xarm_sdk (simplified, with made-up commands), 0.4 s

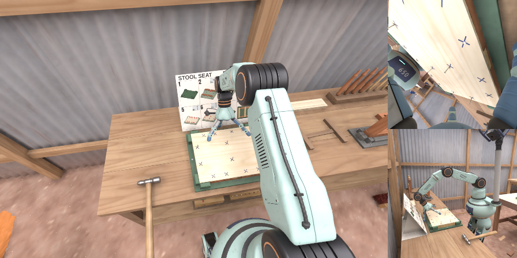R 472 -36 850, -57 0 -82, 40 -87 -28, 142, tips 0 -109 127, 95 54 129, -95 55 129. Base. Head -10 54. Camera 41 198 1551, 58 -10 -81, -17 -99 0
arm.set_servo_cartesian([472.1, -36.2, 849.8, -160.9, 29.7, 34.7])
arm.set_gripper_position(850)
arm.move_thumb(0.0, -109.3, 127.1)
arm.move_index(94.9, 54.5, 129.2)
arm.move_middle(-95.4, 54.8, 129.0)
base.move(0.0, 0.0, 0.0)
head.move(-9.7, 54.3)

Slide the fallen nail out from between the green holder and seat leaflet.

arm.set_servo_cartesian([473.7, -18.6, 851.5, -159.8, 30.7, 35.3])
arm.move_index(95.5, 55.4, 128.8)
arm.move_middle(-95.1, 55.1, 128.6)
base.move(-0.1, 0.0, 0.0)
